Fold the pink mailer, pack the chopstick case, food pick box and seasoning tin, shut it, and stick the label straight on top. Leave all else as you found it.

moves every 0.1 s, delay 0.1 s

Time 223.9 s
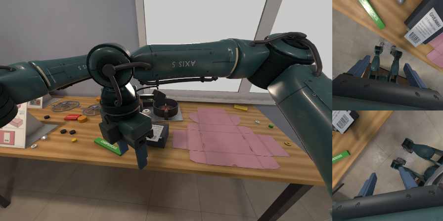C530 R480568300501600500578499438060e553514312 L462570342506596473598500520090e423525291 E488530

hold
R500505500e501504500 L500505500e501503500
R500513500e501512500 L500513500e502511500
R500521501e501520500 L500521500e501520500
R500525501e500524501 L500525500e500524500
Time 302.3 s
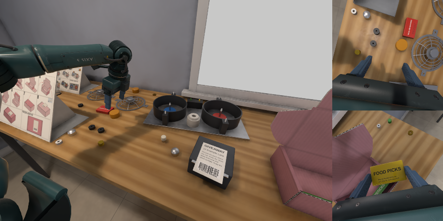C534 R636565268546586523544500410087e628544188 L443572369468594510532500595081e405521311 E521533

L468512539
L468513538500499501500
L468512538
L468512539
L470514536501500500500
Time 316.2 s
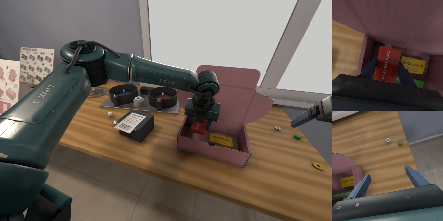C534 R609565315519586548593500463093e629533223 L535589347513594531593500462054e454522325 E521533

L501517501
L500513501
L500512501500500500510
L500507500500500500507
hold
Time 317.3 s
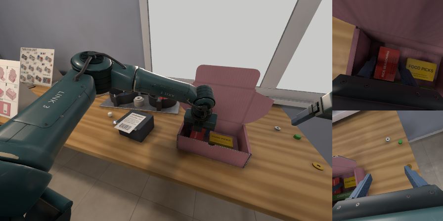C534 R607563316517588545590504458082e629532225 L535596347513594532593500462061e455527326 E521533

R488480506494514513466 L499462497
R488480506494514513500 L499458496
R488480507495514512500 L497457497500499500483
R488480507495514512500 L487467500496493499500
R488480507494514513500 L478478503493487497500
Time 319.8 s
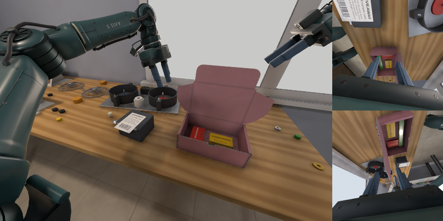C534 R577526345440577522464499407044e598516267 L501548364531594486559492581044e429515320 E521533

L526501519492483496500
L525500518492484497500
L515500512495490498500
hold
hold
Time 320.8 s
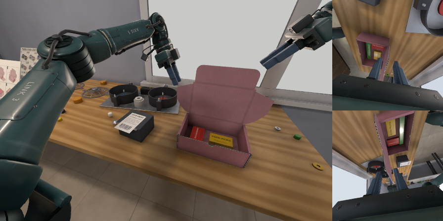C534 R574529347440577523463499407028e599518267 L513551371540590483537501593026e445518324 E521533

R480526508 L512529494
R488516505e503505500 L507518497
R496506501 L503506499
hold
R500499500499500501476 L500500500500500500476
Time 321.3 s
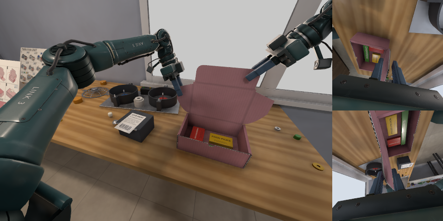C534 R568538349440577523463499407024e601522267 L517561369540590483537501593024e443523325 E521533

L500500500
R499500500500500500500
hold
hold
hold
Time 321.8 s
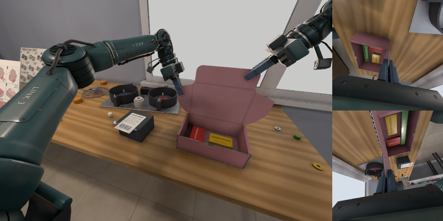C534 R568538349440577523463498407002e601522267 L517561369540590483537501593002e443523325 E521533

R500500500501500499500
R500500498508500497500
R499501496515500494500
R499501494518500493500
R499502494518500493500
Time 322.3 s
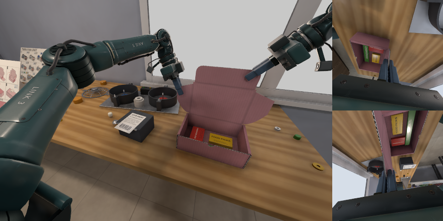C534 R567538348444576534463514408002e607523262 L517561369540590483537501593002e443523325 E521533

R499502495519500493500 L500500500499500500500
R499503495519500493500
R499504495519500493500
R499504495519500492500
R500505496519500492500
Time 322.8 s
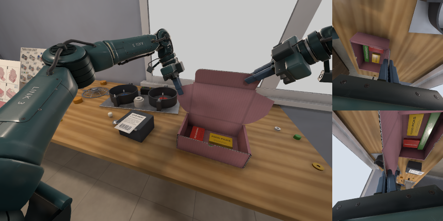C534 R566539345454567558467548419002e618526250 L517561369540590483537501593002e443523325 E521533

R500505497519500493500
R500505497519500493500e511504479
R500506496519500493500e510505480
R500506496519501493500
R500506497518501493510
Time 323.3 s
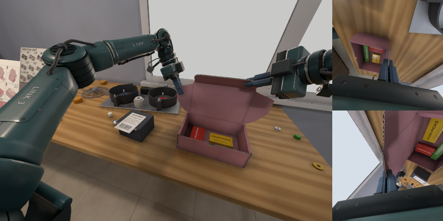C534 R565541343462549579476577441002e624529239 L518561369540590483537501593002e443523325 E521533

R500508496511500496500
R499512495502500499518
R498513494492500503500
R498513494485500505513
R498513494481501507500
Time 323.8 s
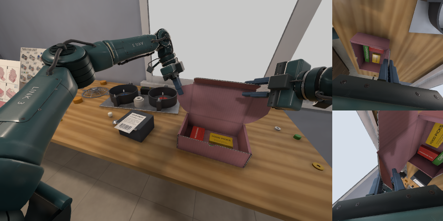C534 R564544340463544582478582446030e626532235 L517561369540590483537501593002e443523325 E521533

R498515494479501507507
R499516495478500507500
R499514497478500507500
R500511499479500508500
R500506500479500508500
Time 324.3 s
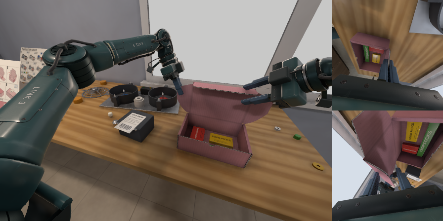C534 R563548337456563564469556423044e624530239 L517561369540590483537502593002e443523325 E521533

R500497500479500507500
R500488500479500507500
R501483502479501507500e483485521
R504483503480500506490e481485522
R521489498484500501500e488489512
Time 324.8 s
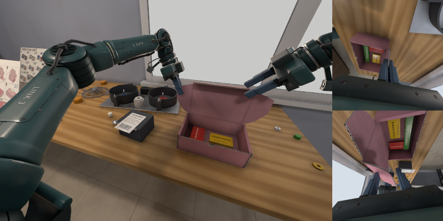C534 R564543338447575539463521409043e618526249 L517561369540590483537501593002e443523325 E521533

R539498493488501496500
R548506495490501493500
R548513501490501492500
R545519507489501492500
R540522509490501492490
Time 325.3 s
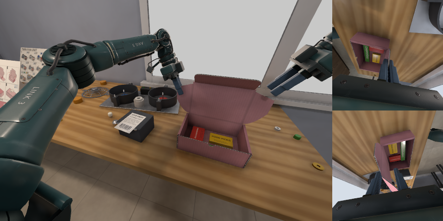C534 R585545337454586522463503407034e614523254 L517561369540590483537501593002e443523325 E521533

R520525509494500495500
R500526507
R489527505
R488525504
R493516502
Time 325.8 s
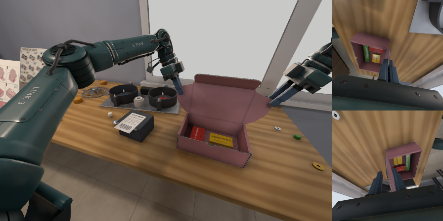C534 R589559340459590515463498407024e610526260 L517561369540590482537501593002e443523325 E521533

hold
hold
R499499500500500500476
hold
R500500500
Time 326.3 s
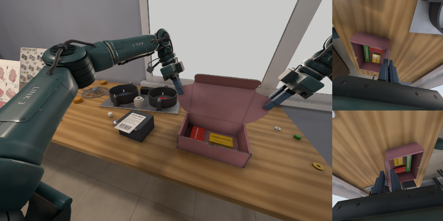C534 R588561341459590515463498407010e611528260 L517561369540590482537501593002e443523325 E521533

hold
hold
hold
R498501497501508500500 L499500496501492500500
R497501494501516499500 L498501492501484500500
R496502492502520499500e516494476 L498501490502481500500
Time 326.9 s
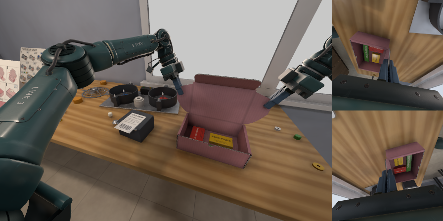C534 R588561340460590517459499409002e612528258 L517561368541590485533501594002e441522325 E521533

R495502492502520500500 L499501491501480500500e477488491
R495503493501520500500 L499502491501480500500
R494503493501520500500 L500502491501480499500
R494504494501520500500 L501503491501480499500
R494504494501520500500 L501503491500480500500
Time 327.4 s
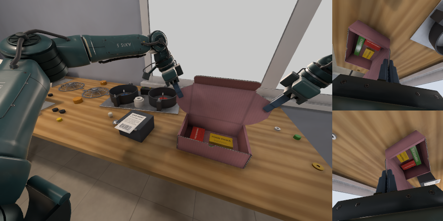C533 R585562336470589533429502430002e619525247 L516561364545589504497497600002e429517321 E521533

R494504495501520500500 L502503491500480500500
R494505496501520500500 L503503491500481499500
R493505496501520500500 L503503491500481499500e501483491
R493505496501521501500 L504503491500481499500
R493505497501521501500 L505503492499480499500
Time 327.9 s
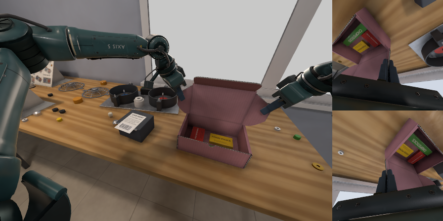C533 R581562333484588545409504460002e621522241 L517562359543588522461496592002e425510316 E521533

R493505498500520501500 L505503492499480499500
R493505499500520501500 L506503492499481499500
R493505499501520501500 L506503492499481499500e514488495
R493505499501520501500e489487508 L507503493499481499500e515493498
R493505500501520501500 L508503494499481499500e518492498
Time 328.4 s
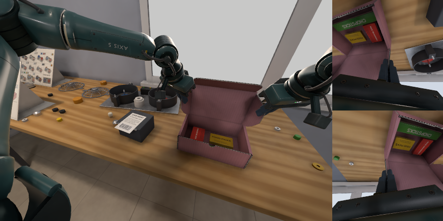C533 R577562331501586551400503496002e619517242 L519562355535586538430496572002e430501312 E521533

R493505501501520501500 L508503494499481499500
R493505501502520501500 L508503494500481498500
R492507498505518500500 L506505492503483496500e515496499
R493509496509515498500 L505507490507486495500e511498500
R494512493512510496500 L502510489511491494500e507499500
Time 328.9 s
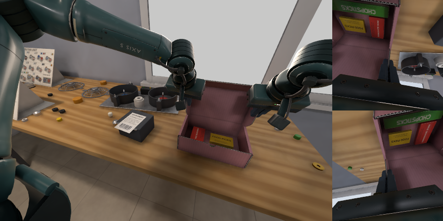C534 R572563331518583553405500531002e612510247 L522563351523582552409499542002e438495309 E521533

R496514491515505495500 L499512489513496494500e502505505
R496516491515502493500 L497514489515499494500e502507507
R497516491515501493500 L497514490515500494500
R497516491514500493500 L498515490514500494500
R498516493513500493500 L498514492513500495500
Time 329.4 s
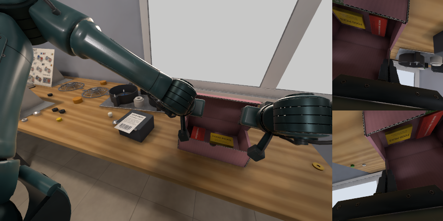C534 R569569326530561573408498540002e612511248 L521569346528560575406501534002e441497311 E521533

R498515494512501494500 L498514493512500495500e518510509
R498513496510501495514 L499512494510501496500
R499509498505500496500 L500508496505501498500
hold
L500502499498500500500
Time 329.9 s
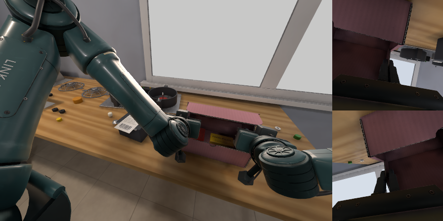C534 R568575323535540584408497539013e611517255 L520574342532539586406501535002e450502315 E521533

R499501499
R496507490
R493514482499499500494e497504506
R497511484497495500500 L501502501
R502504492494490501500
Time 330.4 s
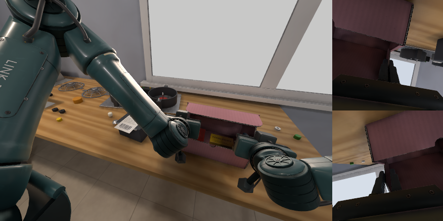C534 R566578319535541584408498539011e610518256 L520574342533540586406502535002e449502315 E521533

R505500496493488501500
R506500497493487501500e523502463
R506500497492486501500e523509461
R506500497492486501500e523514461
R505499497493487501500e519515465
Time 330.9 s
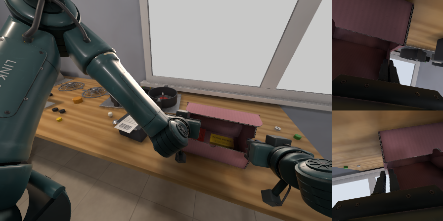C534 R568579316516552584402500518010e620519240 L520574342533540586406502535002e449502315 E521533

R506498497493488501490e514513468
R507490497492490500500e509506472
R508482497492492500500e505500475
R508478497492494500500
R508479497492495500500
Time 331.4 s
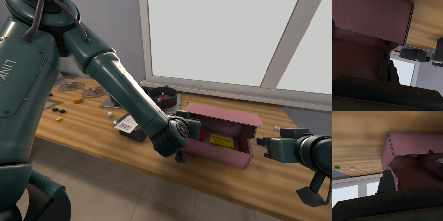C534 R572575314499563578400500498000e627523223 L520574342533540586406502534002e449502315 E521533

R505487498495496500500
R502496500
hold
hold
hold
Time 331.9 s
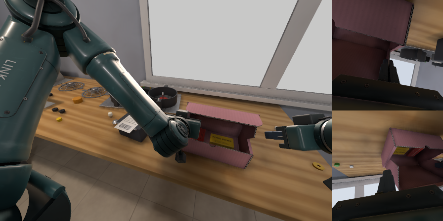C534 R574569313495568573400500493000e627521219 L520574342533540586406502534002e449502315 E521533

hold
R498481497497501500500
R496461495495502500500
R492454495494502500500e488473500
R487460497494502499500e485470506
R476470502494502499500
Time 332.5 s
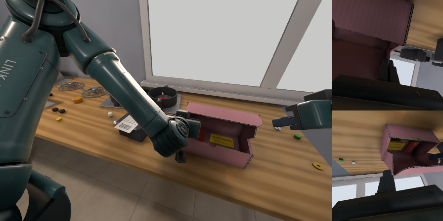C534 R572554311496573568400500495000e624514218 L520574342533540586406502535002e449502315 E521533

R465481507494502500500
R458491512494502500500
R456497515494502500500e465472539
R455502517494502500500e462475539
R458505517495502500500e463483536
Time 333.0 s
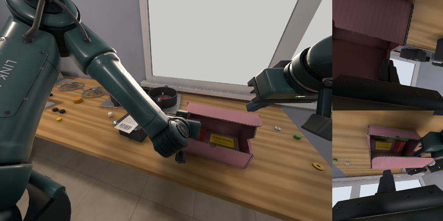C534 R552547317499581559400500499000e610499233 L520574342532540586406502534002e450502315 E521533

R474511511497501500500
R491516504
R501518501
R501517501500500500500 L501502501499500501514
R501511500
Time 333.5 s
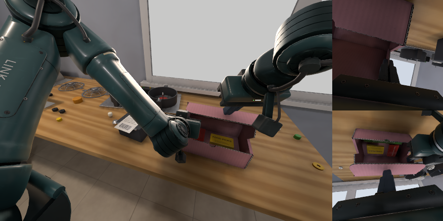C534 R543554320500583556400500500000e600495245 L520574342533540586406502535004e449502315 E521533

hold
R501501500
L499501498
L496508489
L493514480499502500494e508505503
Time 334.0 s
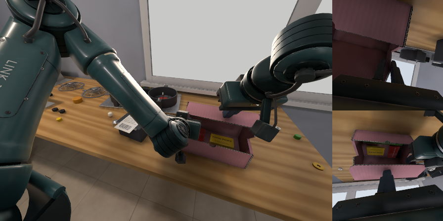C534 R543555320500583556400500500000e601496245 L519575341532541585406502535016e450502315 E521533

L493510485497506502500e493501501
L493504495496511503500e470502501
L493500501495513504500e455506501
R499501500 L494500501494513504500e451510500
R499503499 L495499501494513504500e452511498
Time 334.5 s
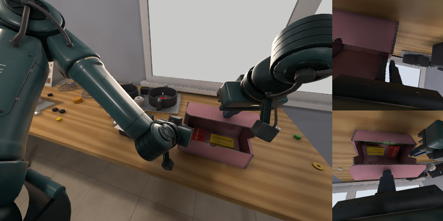C534 R543555320501583556400500500000e601496245 L516578337543548577413500549010e441504316 E521533

R499506498 L494499501494514504500e454512495
R499508497 L494499501494514505500e458512492
R499508497 L492499504494512505500e462511490
R499508497 L482497519491507508500e463507485
R499508497 L474496535488502511520e469505486
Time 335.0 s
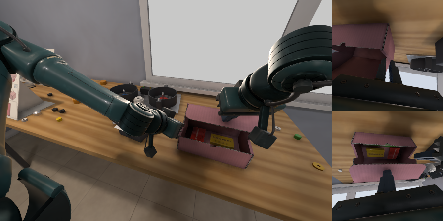C534 R542558319500583556400500500000e601496246 L512578338554560559426499567010e417510313 E521533

R499509497 L483495540487499510500e490502495
R499508498 L496496539489496509500e510501507
R499508499 L502497538489495510500e520505515
R499509499 L504498538489494510540e525509518
R499509499 L516501536488494507500
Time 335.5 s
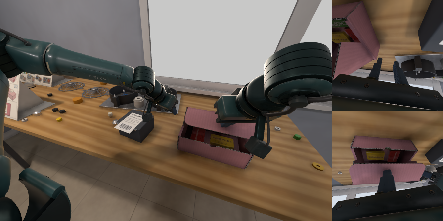C534 R542563318501583556400500501000e601496247 L506576360538580546423500563034e414513313 E521533

R500508498 L530504533488494504500
R500508499 L538505528488494502500
R500508499 L539507520488493502500
R500506499 L541509506488493502500
L542510494488493502500
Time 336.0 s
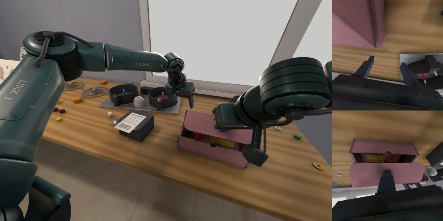C534 R541566317501583556400500500000e601497248 L524578373528592529416508553070e439517323 E521533

L543510485488493501500
L544511480488494501500
L544512478488494502500
L541512479488494502500
L524513482493496501500
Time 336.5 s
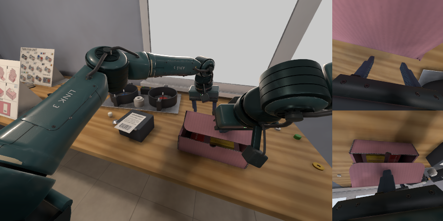C534 R541567317500583556400500500000e601497248 L547584364522597510410516540070e466524324 E521533

L506512487
L497508494500500500500
hold
hold
hold
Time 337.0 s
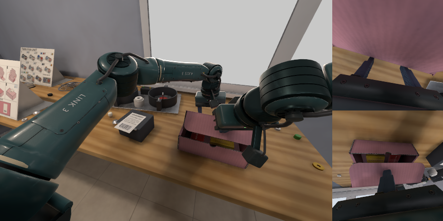C534 R541567317500583556400500500000e601497248 L550588359521598506409517538070e471527323 E521533

R501505503
R502510505
R502514506
R503515506
R503516505e498504507
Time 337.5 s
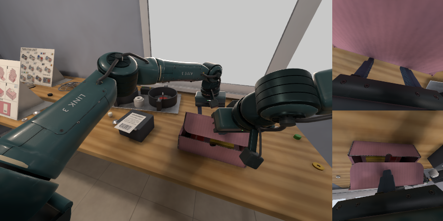C534 R542570319500583556400500500000e601499250 L550588359521598507409517537070e471527323 E521533

R502517504e498503507
R501518502
R500519500
R499519497
R498515495
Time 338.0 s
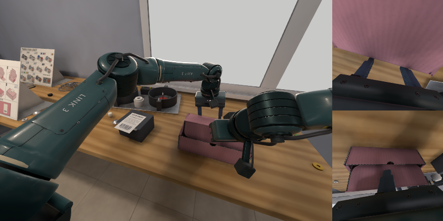C534 R542579319500583556400500500000e600501253 L550588359521598507409517537070e471527323 E521533

R497500491
R496482489
R496467493e499484483
R500463501e500485483
R504474512e501494491
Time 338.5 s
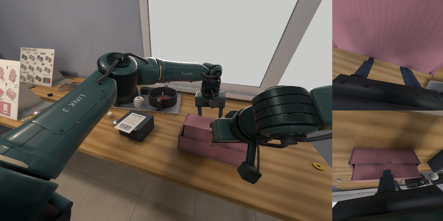C534 R540572315500583556400500500000e600499251 L550588359521598506409517537070e471527323 E521533

R508490520e502503501
R510502527e501508509
R511509527
R506520515 L501500502
R500528501 L501500504
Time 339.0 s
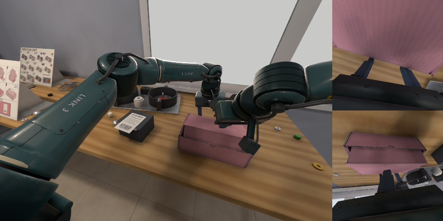C534 R545570326500583556400500501000e601500251 L550588359521598506409517538070e471527323 E521533

R498528495 L502500505
R499525495 L502500505
R499519497
R500514498e498503504
hold
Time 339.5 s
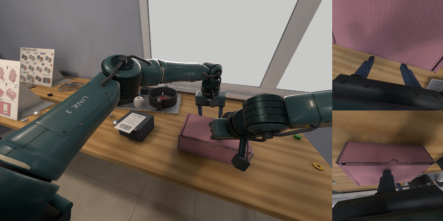C534 R544582324501583556400500501000e601505256 L551588361521598506409517538070e473528322 E521533

hold
hold
hold
R501481499 L500480502506505502460
R505463498 L500461504511511504500
R517464493 L494456507514514505500
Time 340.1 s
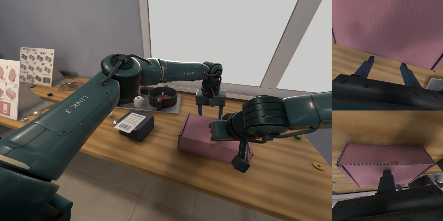C534 R544581324500583556400500501000e600504255 L551585361520598509410515540069e473526322 E521533

R531479489e523498468 L485467512513514506500e490475494
R541489486e529504463 L474479520513514506500
R545493483e531511460 L467485524513514506500
R547496482e531517457 L462490527514513505500
R548496482e528520457 L461492526514513505500
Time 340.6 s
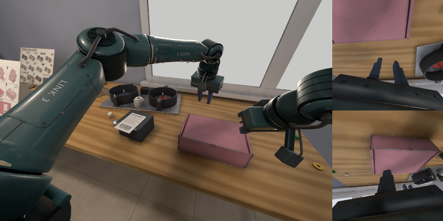C534 R561569318500583556400500500000e613504237 L541569369515595528423493564030e465515320 E521533

R547495482e525522456 L460492522513514506500
R547496482e523529459 L459493516513514506500
R547496482e521536460 L458496508513514505500
R548496482e515534462 L457497500513513505500
R547495482 L456498492513513506500
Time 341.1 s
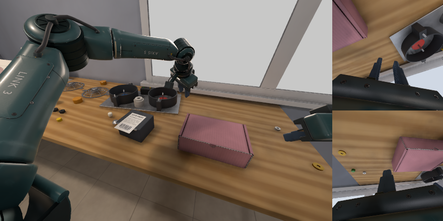C534 R586567308500583556400500500000e626519214 L520565380517586548443469576030e443510320 E521533

R544495484 L456499486513514506500
R527498489499500500500 L455500482513514505500e440512486
R510499496 L455501481513513505500e438522484
L455501482513513505500e440530481
R500500501 L455501481513514506500e442535475
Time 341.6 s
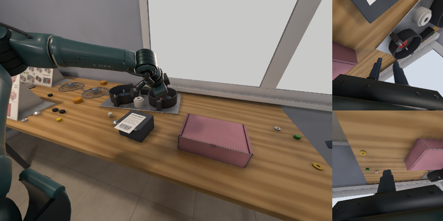C534 R603565301500583556400500500000e629530201 L496565373523574564466445576030e413513312 E521533

L455501481513514506500e443543469
L458500483512513505500
L474500489507507503500
hold
L500501500500500501500
